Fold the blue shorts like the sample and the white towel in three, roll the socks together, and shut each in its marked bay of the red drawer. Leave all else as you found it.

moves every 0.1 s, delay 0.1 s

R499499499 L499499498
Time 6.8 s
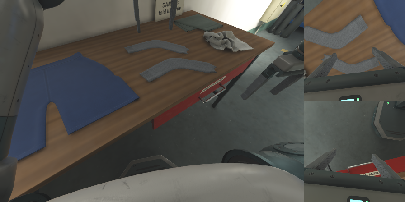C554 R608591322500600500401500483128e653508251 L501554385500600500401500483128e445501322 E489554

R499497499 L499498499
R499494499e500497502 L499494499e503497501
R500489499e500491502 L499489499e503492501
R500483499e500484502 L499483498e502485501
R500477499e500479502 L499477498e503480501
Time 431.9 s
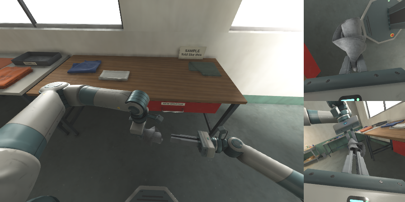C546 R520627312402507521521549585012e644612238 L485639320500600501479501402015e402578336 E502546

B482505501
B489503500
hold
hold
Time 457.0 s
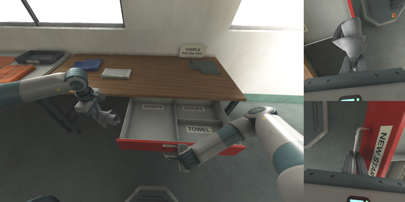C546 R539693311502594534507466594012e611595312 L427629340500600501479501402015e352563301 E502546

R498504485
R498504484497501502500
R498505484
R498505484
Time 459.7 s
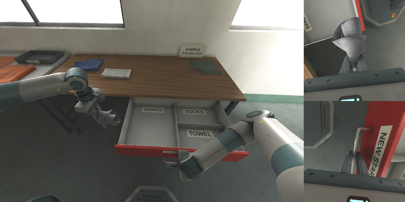C546 R538693302502595531506469595034e610599311 L427629340500600501479501402015e352563301 E502546

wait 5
R501500499
hold
R501500499498501501500
R501501499497502502500
hold
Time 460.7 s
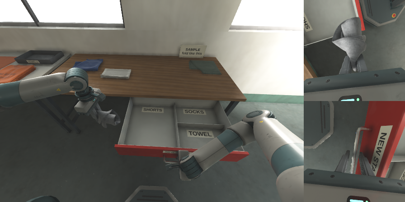C546 R538693302501595530507470595034e611598310 L427629340500600501479501402015e352563301 E502546

hold
hold
R500498498
R499494491497500499500
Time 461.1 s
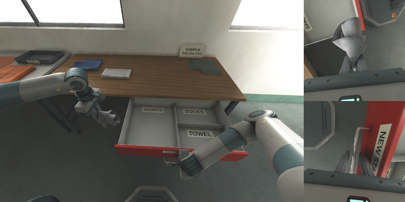C546 R538694302500596529509471595034e612598310 L427629340500600501479501402015e352563301 E502546

R498486483494500499500
R498471481489499499500
R500457484486499499500e503464516
R506447491485499500500e512448516
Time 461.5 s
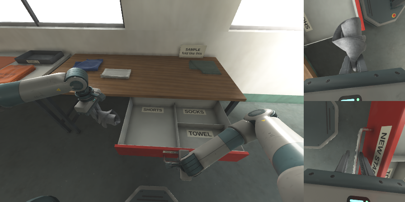C546 R538688298501598521508479597034e612593313 L427629340500600501479501402015e352563301 E502546

R512444496485500500500e520440511
R519445501486500501500e529437501
R525447504487500501500e535437492
R531453508491500502500e542441481
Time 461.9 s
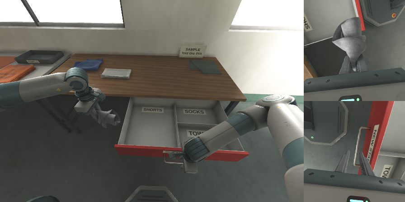C546 R542670297501600505507495600034e620573314 L427629340500600501479501402015e352563301 E502546

R537458513494500503500
R542466517497500503500
R546473520499500503500
R549479522501500503500
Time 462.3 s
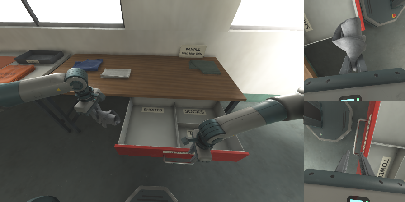C546 R554657301497600498507502600034e637557302 L427629340500600501479501402015e351563301 E502546

R550481523501500503500e545475444
R551483523502500503500e538478443
R551483522502500503500
R553484520
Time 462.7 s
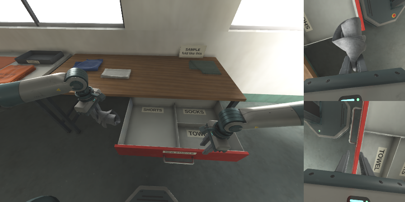C546 R570651309493600499507501600034e650550282 L427629340500600501479501402015e351563301 E502546

R553483519501501503500
R554484517502501503500
R553483515503501504500
R554483514504500504500
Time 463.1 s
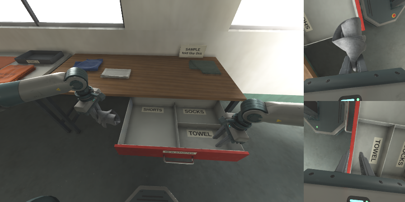C546 R590644316489599502508499600034e659548262 L427628340500600501479501402015e351562301 E502546

R554483512505500504500
R554483512505501504500
R554484511505501504500
R555484510505501504500
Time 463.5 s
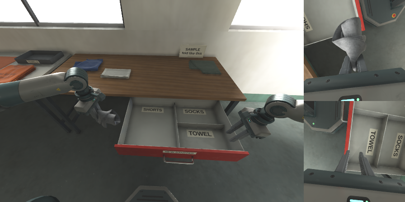C546 R606639319484599506509495599034e662551245 L427628340500600501479501402015e351562302 E502546

R555484509505501504500
R556485507505501504500
R554486506505501504500
R547488504505501504500
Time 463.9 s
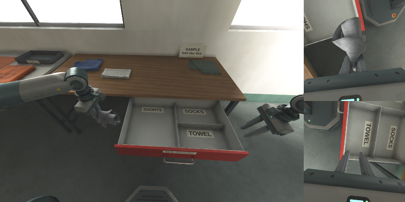C546 R625635322479597512510490599034e663553233 L427628340500600501479501402015e351563302 E502546

R536490503
R522493501
R510496500501500500500
hold
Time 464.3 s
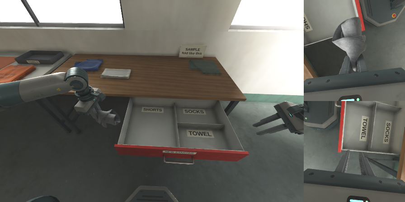C546 R636632324476596516511487598034e663554229 L427628340500600501479501402015e351563302 E502546

hold
R499499499
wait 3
R498498500
R497498500
